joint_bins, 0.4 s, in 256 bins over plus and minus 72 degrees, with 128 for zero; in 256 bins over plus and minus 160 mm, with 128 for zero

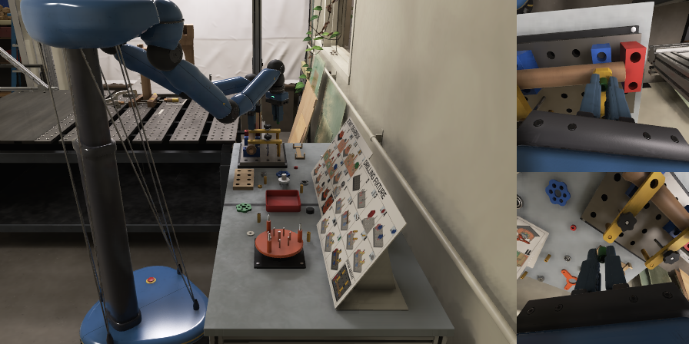R joints -9 41 78 0 -113 2, 655 -125 224, 9 2 -100, -12 99 0, 13. L joints -12 46 49 -1 -95 -43, 678 91 125, 1 1 -100, 82 58 2, 13. Torso joints 734. Base. Camera -587 -1500 798, 58 70 -41, 77 -64 0

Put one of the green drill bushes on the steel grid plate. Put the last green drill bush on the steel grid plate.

128 128 127 128 128 128 1 128 129 125 129 130 128 1 128 128 128 128
